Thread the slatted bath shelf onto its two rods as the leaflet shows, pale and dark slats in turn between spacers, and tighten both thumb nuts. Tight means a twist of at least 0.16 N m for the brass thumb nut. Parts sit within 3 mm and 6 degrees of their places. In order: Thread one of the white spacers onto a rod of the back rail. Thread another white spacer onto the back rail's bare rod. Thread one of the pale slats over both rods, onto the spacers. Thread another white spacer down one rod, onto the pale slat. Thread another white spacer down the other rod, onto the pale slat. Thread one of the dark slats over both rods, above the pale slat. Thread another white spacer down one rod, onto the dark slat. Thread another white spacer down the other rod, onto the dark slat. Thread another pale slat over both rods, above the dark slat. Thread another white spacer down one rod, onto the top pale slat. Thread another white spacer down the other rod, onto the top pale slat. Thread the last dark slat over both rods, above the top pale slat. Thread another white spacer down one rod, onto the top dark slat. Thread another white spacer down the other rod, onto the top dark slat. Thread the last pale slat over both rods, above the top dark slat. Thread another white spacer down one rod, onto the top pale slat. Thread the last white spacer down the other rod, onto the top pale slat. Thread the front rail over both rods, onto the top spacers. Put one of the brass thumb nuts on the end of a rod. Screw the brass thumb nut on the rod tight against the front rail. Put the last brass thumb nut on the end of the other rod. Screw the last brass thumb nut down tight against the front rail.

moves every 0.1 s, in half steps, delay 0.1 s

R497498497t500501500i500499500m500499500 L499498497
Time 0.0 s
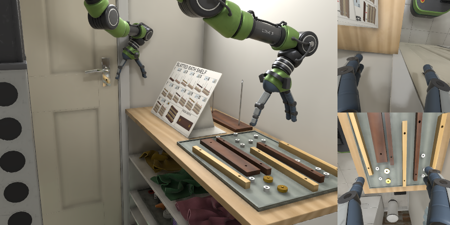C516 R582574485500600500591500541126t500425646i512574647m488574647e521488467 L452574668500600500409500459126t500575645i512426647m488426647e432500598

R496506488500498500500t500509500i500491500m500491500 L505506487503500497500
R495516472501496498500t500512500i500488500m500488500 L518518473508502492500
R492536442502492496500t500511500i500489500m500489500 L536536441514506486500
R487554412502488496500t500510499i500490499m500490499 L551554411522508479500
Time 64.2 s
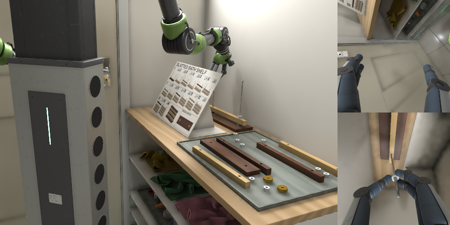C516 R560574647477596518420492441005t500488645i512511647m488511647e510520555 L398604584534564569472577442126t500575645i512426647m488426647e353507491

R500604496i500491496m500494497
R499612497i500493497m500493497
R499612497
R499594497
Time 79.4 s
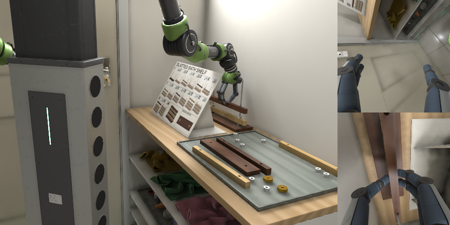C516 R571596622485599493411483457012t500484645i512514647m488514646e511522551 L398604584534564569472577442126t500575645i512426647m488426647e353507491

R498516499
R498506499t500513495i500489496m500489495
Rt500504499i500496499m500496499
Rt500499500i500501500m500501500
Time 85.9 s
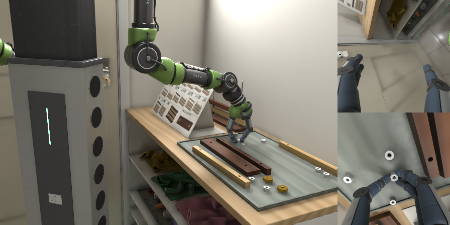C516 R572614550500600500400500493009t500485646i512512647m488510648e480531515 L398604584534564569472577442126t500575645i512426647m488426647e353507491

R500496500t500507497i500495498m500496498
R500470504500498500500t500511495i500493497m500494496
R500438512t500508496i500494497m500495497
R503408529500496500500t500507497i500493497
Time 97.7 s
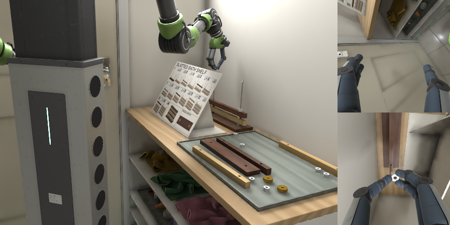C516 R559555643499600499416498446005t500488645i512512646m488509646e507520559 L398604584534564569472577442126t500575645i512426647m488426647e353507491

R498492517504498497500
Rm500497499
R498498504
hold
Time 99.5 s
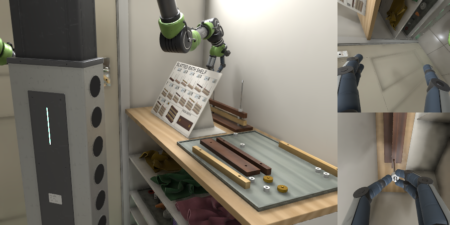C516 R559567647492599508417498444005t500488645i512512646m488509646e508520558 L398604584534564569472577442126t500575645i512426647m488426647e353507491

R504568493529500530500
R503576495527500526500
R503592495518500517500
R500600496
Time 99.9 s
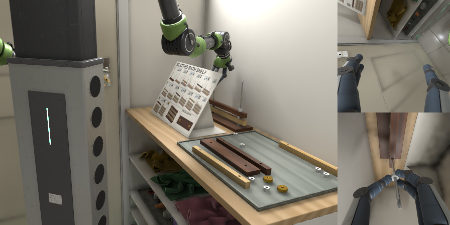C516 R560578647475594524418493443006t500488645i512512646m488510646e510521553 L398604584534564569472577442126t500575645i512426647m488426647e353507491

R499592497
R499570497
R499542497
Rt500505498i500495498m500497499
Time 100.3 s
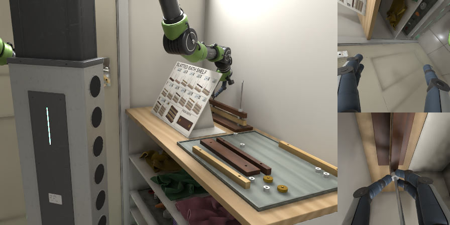C516 R560593647473593526418492443006t500488645i512511646m488510646e512521553 L398604584534564569472577442126t500575645i512426647m488426647e353507491

Rt500502500i500498500m500499500
Rt500499500i500501500m500501500
Rt500498500i500502500m500502500
Rt500497500i500503500m500503500
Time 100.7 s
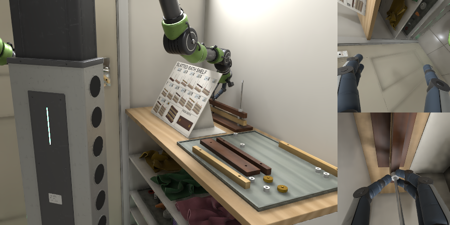C516 R560595647473593526418493443008t500487645i512512646m488511647e512521554 L398604584534564569472577442126t500575645i512426647m488426647e353507491

Rt500496500i500504500m500504500
Rt500492500i500508500m500510499
R498498499t500494500i500506500m500508499
Rm500505500
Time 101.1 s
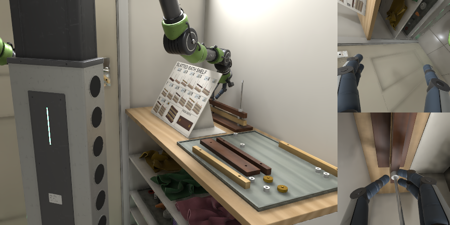C516 R560595647473593526418493443020t500481645i512518646m488518646e512521554 L398604584534564569472577442126t500575645i512426647m488426647e353507491

Ri500502501
hold
hold
R510474478500502500500
R520446454500508500500t500497500i500502500m500503500
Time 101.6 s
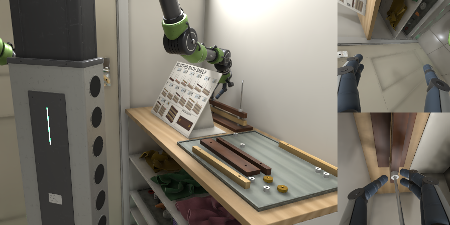C516 R560595647473593526418493443026t500479645i512521647m488521646e512521554 L398604584534564569472577442126t500575645i512426647m488426647e353507491

R525416425500526500500
R521396404499544502500
R518384389499560502500
R514382382499570502500
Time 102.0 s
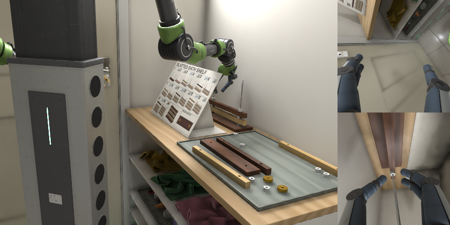C516 R564581634478593530410492457030t500476645i512523647m488523647e507525544 L398604584534564569472577442126t500575645i512426647m488426647e353507491

R513384377497574501500
R511390376496576503500
R511396372496578503500
R511402367496580503500
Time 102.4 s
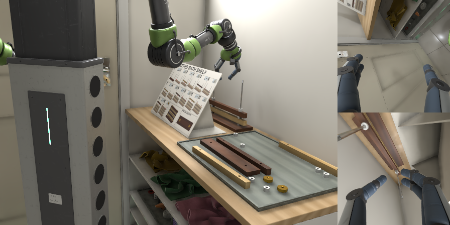C516 R567561614492593536400492498031t500476645i512523647m488524647e499530532 L398604584534564569472577442126t500575645i512426647m488426647e353507491

R511412360495582504500
R509422354494582506500
R506442348495580509500
R501466343495578509500
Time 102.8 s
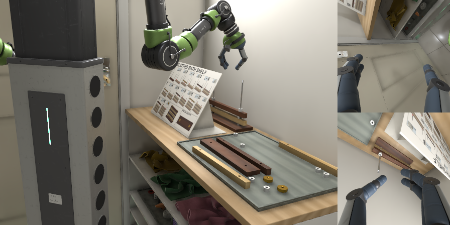C516 R569547590507593535411490544031t500476645i512523647m488524647e494531526 L398604584534564569472577442126t500575645i512426647m488426647e353507491

R493498341497574510500
R486528342496570511500
R478556349498566512500
R471574357498564512500
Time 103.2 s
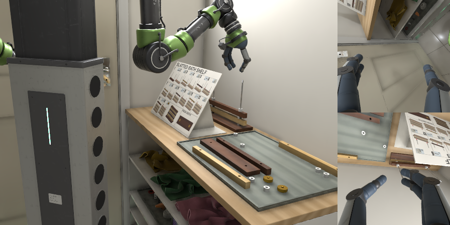C516 R568547564515594530438485577031t500476645i512523647m488524647e487532518 L398604584534564569472577442126t500575645i512426647m488426647e353507491

R465586364499564511500
R460592369499566511500
R456592371497572510500
R454592375496578511500
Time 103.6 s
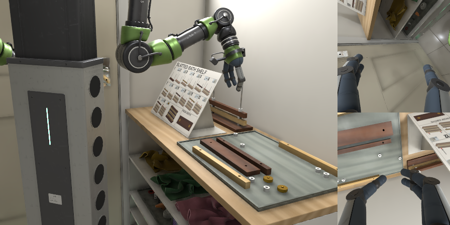C516 R562561541519595524472482594031t500476645i512523647m488524647e473531512 L398604584534564569472577442126t500575645i512426647m488426647e353507491

R454592379495582513500
R456590385497584514500
R458586390499584515500
R459586396498584517500
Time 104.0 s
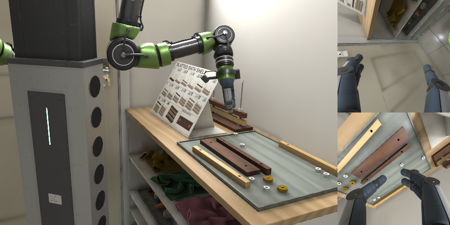C516 R555576520520597513520483596031t500476645i512523647m488524647e464529512 L398604584534564569472577442126t500575645i512426647m488426647e353507491

R461586401499584518500
R462588406501584519500
R465584415502580517500
R469578424503572515500
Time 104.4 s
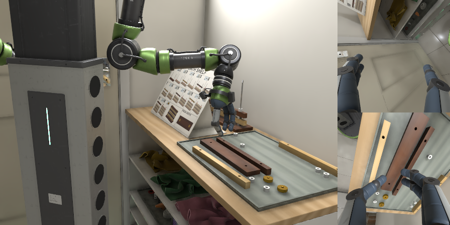C516 R548591503515599505565486575031t500476645i512523647m488524647e465529518 L398604584534564569472577442126t500575645i512426647m488426647e353507491

R474560443504554514500
R483542461501538510500
R489526478502522505500
R494516485501514503500
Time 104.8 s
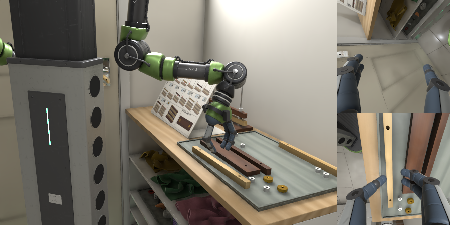C516 R544602493509600504585490551031t500476645i512523647m488524647e471530521 L398604584534564569472577442126t500575645i512426647m488426647e353507491

R496512491501510503500
R498508492501508503500
R497506496
hold
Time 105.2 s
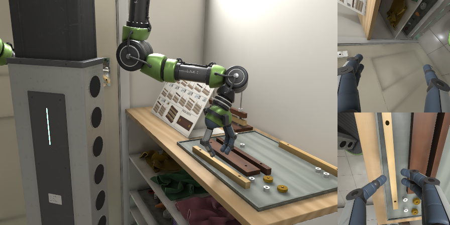C516 R543604491508600504588491546031t500476645i512523647m488524647e473531521 L398604584534564569472577442126t500575645i512426647m488426647e353507491

R498500499500502500500
hold
hold
hold
hold
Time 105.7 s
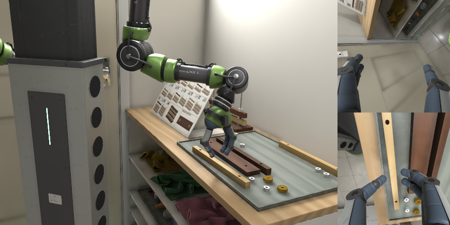C516 R543604491508600504589491545031t500476645i512523647m488524647e473531521 L398604584534564569472577442126t500575645i512426647m488426647e353507491

hold
hold
R501502503
hold
hold
R502500501
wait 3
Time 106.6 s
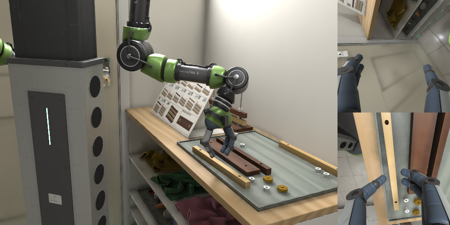C516 R543604491508600504589491545031t500476645i512523647m488524647e474531521 L398604584534564569472577442126t500575645i512426647m488426647e353507491

R500520500
R500540500
R500550500
R500546500t500503500i500495500m500496500
R500532500t500504500i500494500m500495500
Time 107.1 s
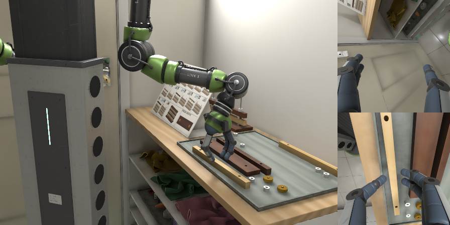C516 R543609491508600504589491545031t500476645i512523647m488524647e475531521 L398604584534564569472577442126t500575645i512426647m488426647e353507491

Rm500495500
Rt500504500i500494499m500495500
Rt500504500i500494500m500495500
Rt500504500i500495500m500495500
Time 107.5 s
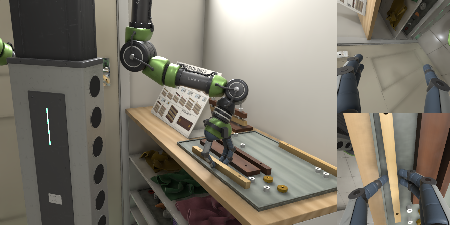C516 R544613491508600504589491545021t500480645i512517647m488518647e476531521 L398604584534564569472577442126t500575645i512426647m488426647e353507491

Rt500504500i500495500m500495500
Rt500499500i500500499m500495500
R499496502500498500500t500503499i500496499m500498499
R500470504500494500500t500511496i500491497m500493497
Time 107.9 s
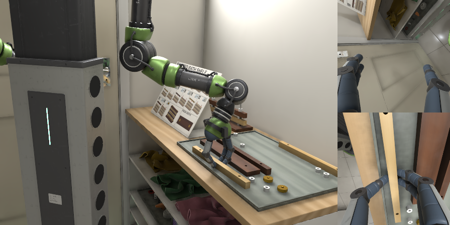C516 R544613491508600504589491545016t500481646i512514647m488514647e476531521 L398604584534564569472577442126t500575645i512426647m488426647e353507491

R502440513498484499500t500518492i500486494m500488494
R509424534499462497500t500519491i500485493m500487494
R514424558498440495500m500486494
R520428572498424495500i500485494
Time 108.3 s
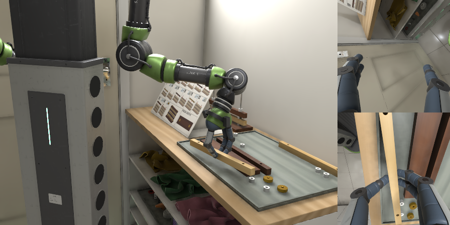C516 R544604495508600505582491556012t500484644i512513646m488513646e473531521 L398604584534564569472577442126t500575645i512426647m488426647e353507491

R521428578498416495500t500517493
R525428580498414495500
R529424580501414494500
R532420584500414496500
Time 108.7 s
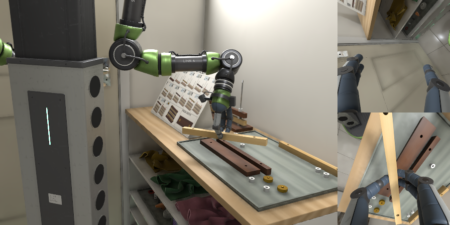C516 R548592508508599507546490588012t500484644i512513646m488513646e466530518 L398604584534564569472577442126t500575645i512426647m488426647e353507491

R535414585500414496500
R541408591500414496500
R546402596500414496500
R551396603499416497500
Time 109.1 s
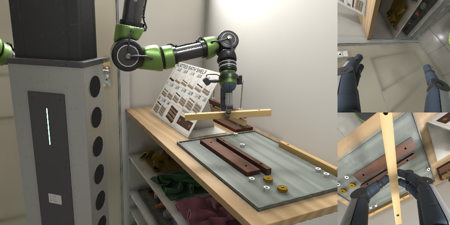C516 R555577523506599511497489599012t500484644i512513647m488513646e467530513 L398604584534564569472577442126t500575645i512426647m488426647e353507491

R554392609499420497500
R553396616498424499500
R551402624497428501500
R546414632496432503500
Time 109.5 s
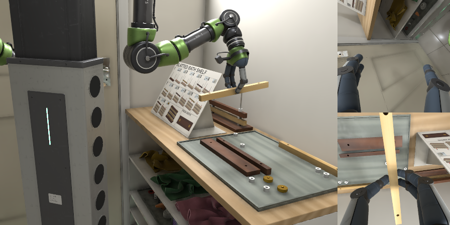C516 R564559541502599511452491587012t500484644i512513647m488513646e479531514 L398604584534564569472577442126t500575645i512426647m488426647e353507491

R541426641495432504500
R531444652497430505500
R523460658497426505500
R511478663497422505500
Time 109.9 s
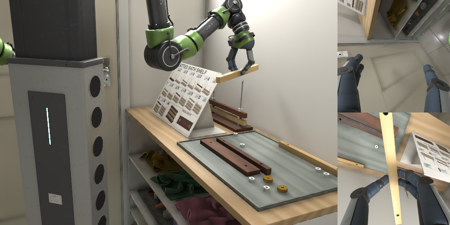C516 R570548566495600507421492561012t500484644i512513647m488513646e496531525 L398604584534564569472577442126t500575645i512426647m488426647e353507491

R500494662495418504500
R492508657498416504500
R485520649499414502500
R479528639502414501500
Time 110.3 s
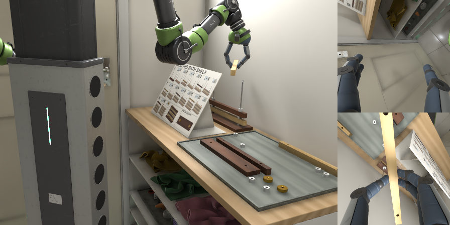C516 R571547593490600500402490518012t500484644i512513647m488513646e505527538 L398604584534564569472577442126t500575645i512426647m488426647e353507491

R475534625503418499500
R474532602505430498500
R477528579505444498500
R484520550504462500500
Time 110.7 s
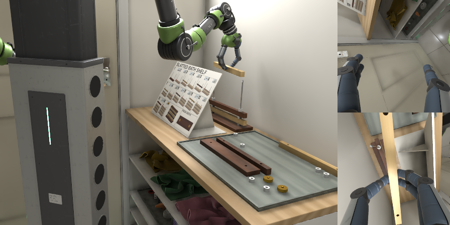C516 R567552614491600496404490472012t500484644i512513647m488513646e507525545 L398604584534564569472577442126t500575645i512426647m488426647e353507491

R489514528503478499500
R493508512503488499500
R495504509503492499500
R497502505502494501500
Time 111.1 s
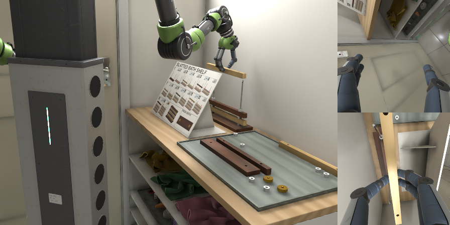C516 R565555619492600496409491459012t500484644i512513647m488513646e507525547 L398604584534564569472577442126t500575645i512426647m488426647e353507491

hold
R498498499
hold
hold
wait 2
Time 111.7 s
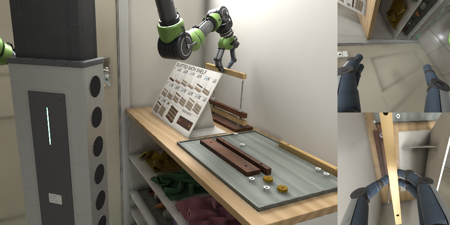C516 R565555620492600496410491457012t500484644i512513647m488513646e507525547 L398604584534564569472577442126t500575645i512426647m488426647e353507491

hold
hold
R497498496
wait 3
R513500505498500499500
R526502510496500500500
R532508513494500499500
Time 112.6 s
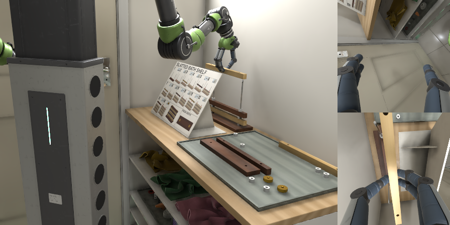C516 R566555620492600496410491457012t500484644i512513647m488513646e507524547 L398604584534564569472577442126t500575645i512426647m488426647e353507491

R526514512
R515518506
R506518501
R501518498
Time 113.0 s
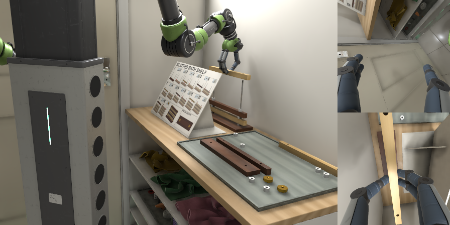C516 R570558622492599493410490457012t500484644i512513647m488513646e510522550 L398604584534564569472577442126t500575645i512426647m488426647e353507491

R499518497
R497518496
R498518499
R498512499
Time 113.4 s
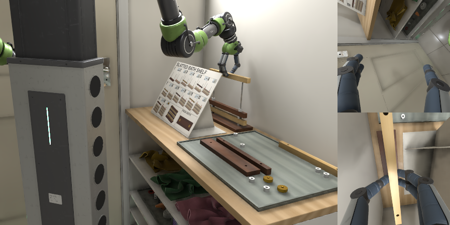C516 R570561622492599493410490457012t500484644i512513647m488513646e510523550 L398604584534564569472577442126t500575645i512426647m488426647e353507491

hold
hold
hold
R499514497t500516493i500484493m500485493
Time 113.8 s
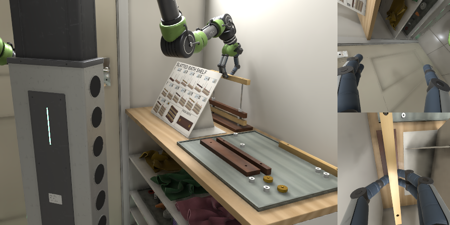C516 R570563622492599493410490457012t500484644i512513647m488513646e509523550 L398604584534564569472577442126t500575645i512426647m488426647e353507491

R498532499
R499558497
R498574499
R499588497500502500500
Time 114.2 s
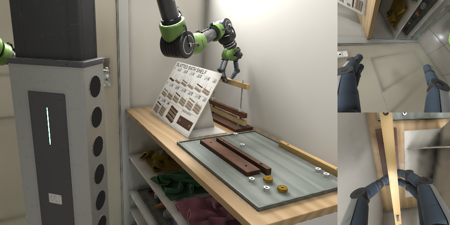C516 R570569622492599493410490457012t500484644i512513646m488513646e509523549 L398604584534564569472577442126t500575645i512426647m488426647e353507491

R498592499
R496588498
R496578498
R499556497
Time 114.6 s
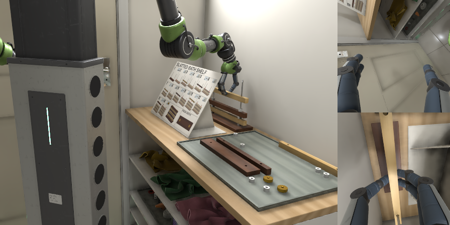C516 R570585622492599493410489458012t500484644i512513646m488513646e509524549 L398604584534564569472577442126t500575645i512426647m488426647e353507491

R499536497
hold
R498506499t500512496i500488496m500489496
Rt500504499i500496499m500496499
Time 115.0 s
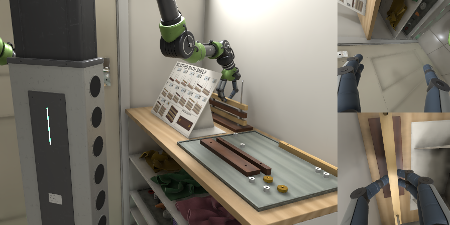C516 R570591622492599493410490458012t500484644i512513646m488513646e509523549 L398604584534564569472577442126t500575645i512426647m488426647e353507491

Rt500499500i500501500m500501500
Rt500498500i500502500m500502500
Rt500497500i500503500m500503500
Rt500496500i500504500m500504500
Rt500494500i500508500m500507500
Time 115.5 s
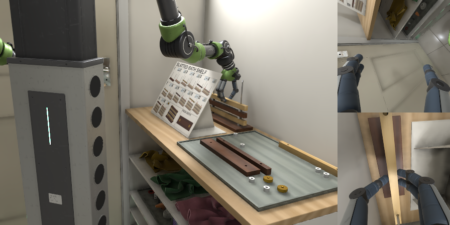C516 R570591622492599493410490458018t500481645i512515647m488516646e509523549 L398604584534564569472577442126t500575645i512426647m488426647e353507491

Rt500496500
Rm500505500
hold
hold
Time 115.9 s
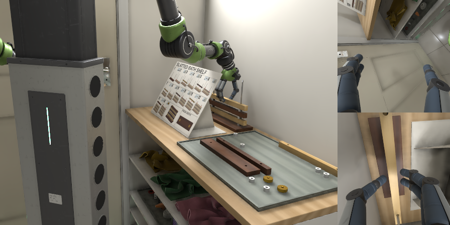C516 R570591622492599493410490458029t500476645i512523647m488522646e509523549 L398604584534564569472577442126t500575645i512426647m488426647e353507491

hold
R504470489500502500500
R511444472500506500500t500503500i500496499m500496500
R527440437499516502500t500504501i500496500
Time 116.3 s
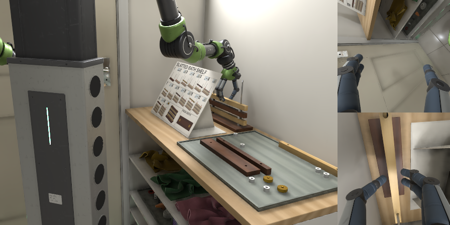C516 R571589621492599493410490458030t500476645i512523647m488523646e509524549 L398604584534564569472577442126t500575645i512426647m488426647e353507491

R543454405496526503500t500501501i500499500m500499500
R554472381496532503500t500504499i500496499m500496499
R558482372496534503500t500501500i500499500m500499500
R558492370497534501500t500506498i500495499m500496499
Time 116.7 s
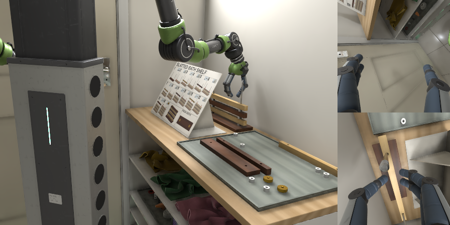C516 R578582606490599493405488472023t500480645i512519646m488519646e508526542 L398604584534564569472577442126t500575645i512426647m488426647e353507491

R558498370497534501500t500510497i500493498m500493498
R556502369498532499500t500499500i500501500m500500501
R554506368499532497500i500503501
R554510368499532497500t500494502
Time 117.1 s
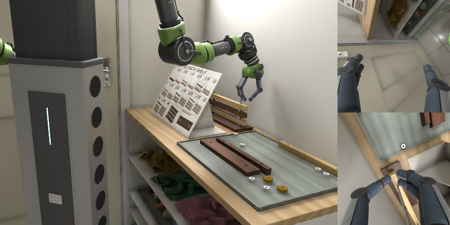C516 R588581584488599495401487491015t500484644i512516646m488516646e508527535 L398604584534564569472577442126t500575645i512426647m488426647e353507491

R552516367500532496500m500502500
R551520369500530496500
R549524369501530494500
R547528368501530494500
